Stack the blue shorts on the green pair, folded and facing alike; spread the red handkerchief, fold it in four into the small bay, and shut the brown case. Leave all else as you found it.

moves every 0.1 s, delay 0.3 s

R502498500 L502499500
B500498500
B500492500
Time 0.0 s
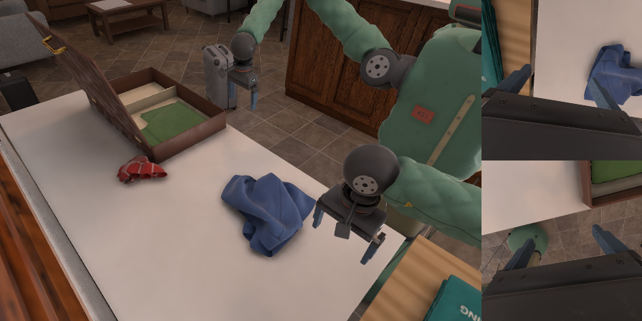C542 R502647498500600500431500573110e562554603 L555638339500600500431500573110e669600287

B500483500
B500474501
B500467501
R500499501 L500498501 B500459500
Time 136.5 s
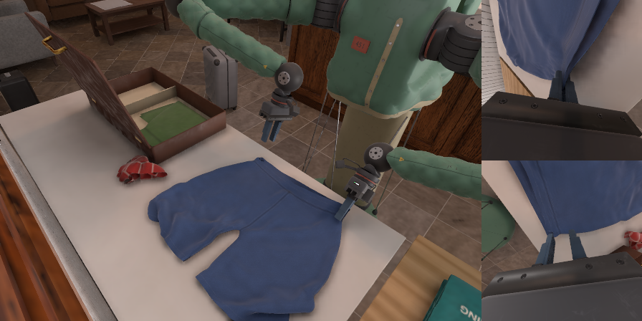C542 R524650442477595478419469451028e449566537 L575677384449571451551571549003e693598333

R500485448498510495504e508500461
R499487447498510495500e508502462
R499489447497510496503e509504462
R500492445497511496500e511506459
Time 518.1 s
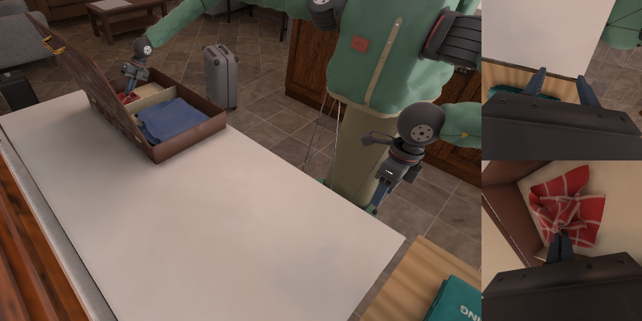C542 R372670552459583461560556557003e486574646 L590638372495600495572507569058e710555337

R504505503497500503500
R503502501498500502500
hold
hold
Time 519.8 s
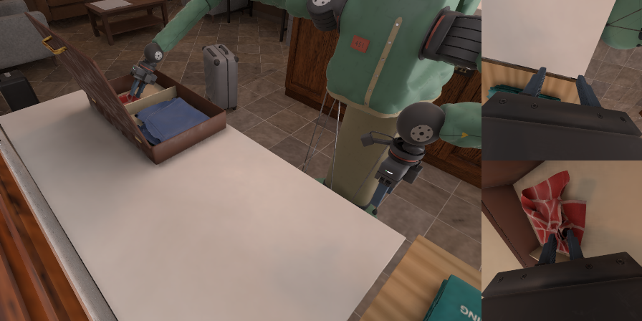C542 R376675557453577456556564553025e490570649 L590638372495600495572507569058e710555337

R512497510503500497500
R510497508503500497500
R508496506503500497503
R506492505504500496500
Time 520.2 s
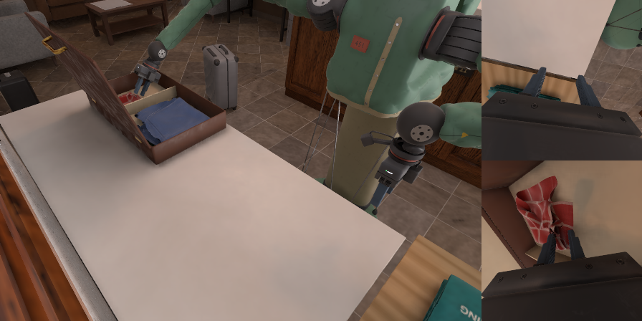C542 R381674561455579458557561554025e492567652 L590638372495600495572507569058e710555337

R504487504505500494505
R504482503506500493500
R504478503508500492500
R504478504508500491500
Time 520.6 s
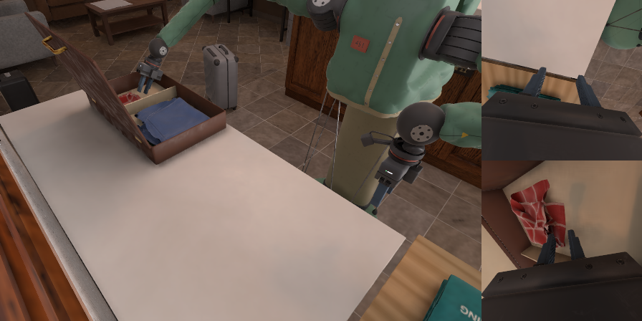C542 R383673564460583462561555557030e493565653 L590638372495600495572507569058e710555337

R502480503508500491506
R501484502507501492500
R500488500506502492504
R498489498506504492500
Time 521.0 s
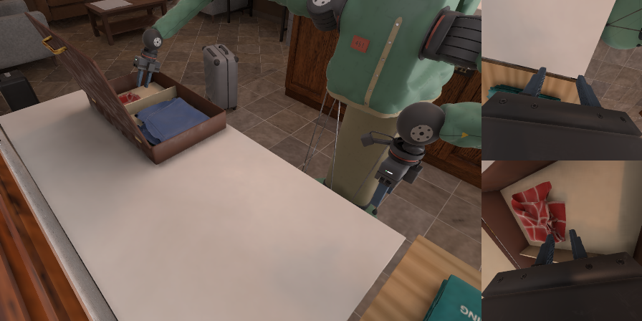C542 R384664565472592473567539563036e493565652 L590638372495600495572507569058e710555337

R495489497506506492505
R493489496506508492500
R491491495505509492505
R490492493505511492500
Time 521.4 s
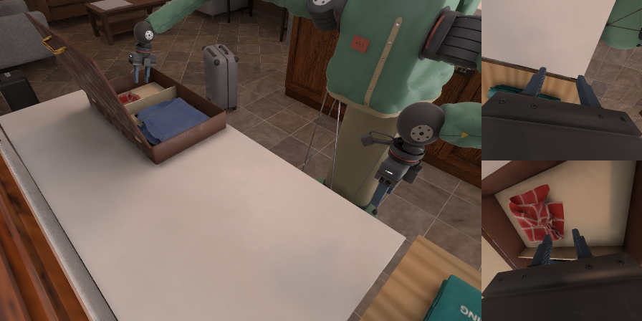C542 R383660565480596481573527563045e489569649 L590638372495600495572507569058e710555337

R488492492505513492506
R487494491506514492500
R487495491505513493500
R492497494503509496500
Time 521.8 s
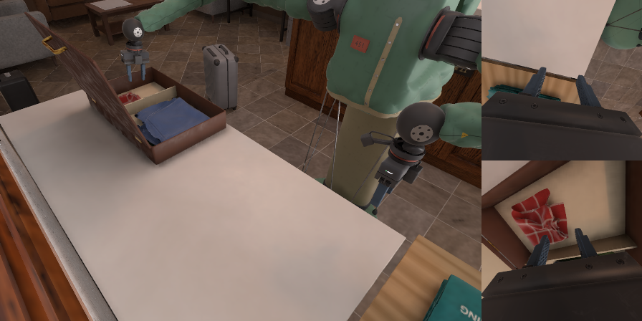C542 R379657562490599490584514553056e482577642 L590638372495600495572507569058e710555337

hold
hold
hold
R503504503501497500482
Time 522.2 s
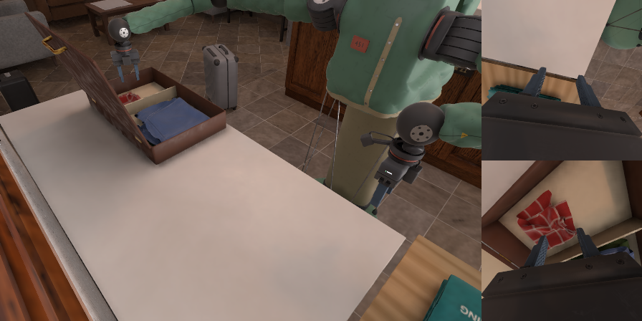C542 R374657560498600497592503539056e477583636 L589638371495600495573507568058e710555337

R504511507502494500467
R505514508502493501500
R505514508502494501482
R505513508501495501500
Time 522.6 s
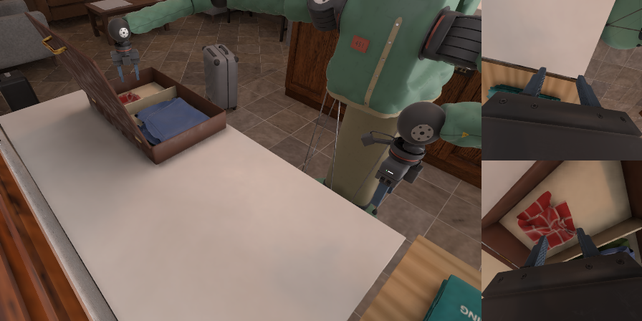C542 R375658560498600498591503542039e478583636 L590638372495600495572507569058e710555337

R504513507501495501496
R504513506501496500500
R503514503501497500495
R502513502501498500500
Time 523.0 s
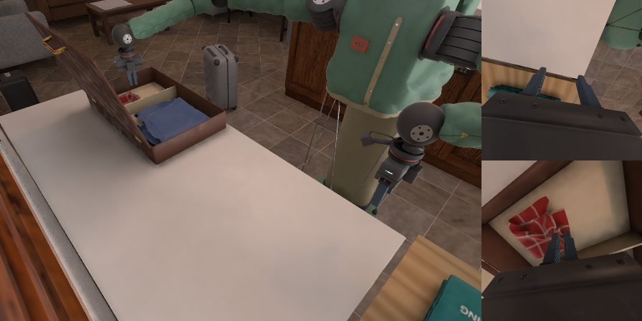C542 R376664564496600500587503549002e479582637 L590638372495600495572507569058e710555337

R502513502
R501514502500499501500
R501515501e493505492
R501515500e493506491
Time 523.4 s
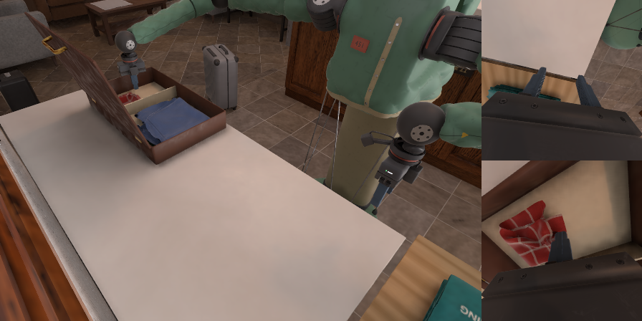C542 R377671565497600501585502553000e478584637 L590638372495600495572507569058e710555337

R500511499500500500500e495509492
R501510500
R501507500
R501503500
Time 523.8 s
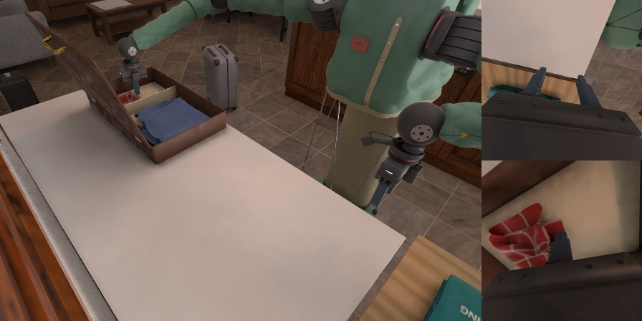C542 R376678566496600501584503554000e477585635 L590638372495600495572507569058e710555337

R501501500
hold
hold
hold
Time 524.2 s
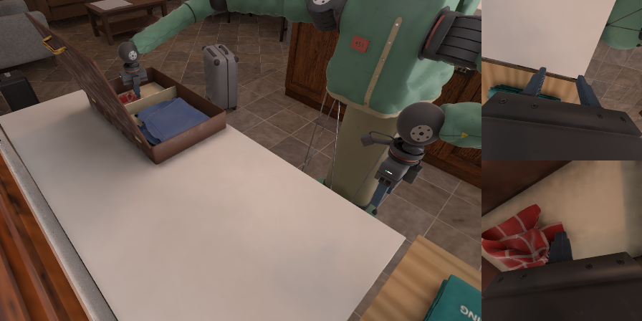C542 R376681566496600501584502554000e477586635 L590638372495600495572507569058e710555337

hold
R499499502
R497498504
R495498505500499500500
R494498505500498500500
R494498506500497501500
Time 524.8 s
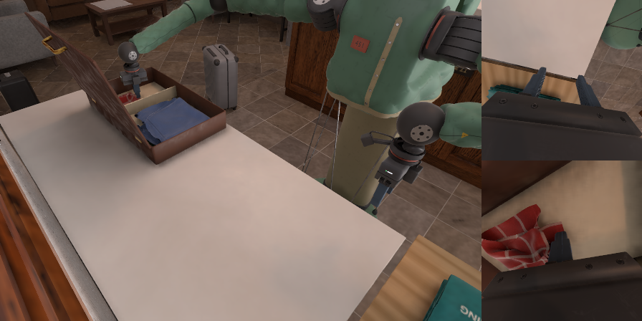C542 R376681566497600501584502554000e477586634 L590638372495600495572507569058e710555337

R494498506501495501500
R493498506501493500500
R493498505500492500500
R496499503500495500500
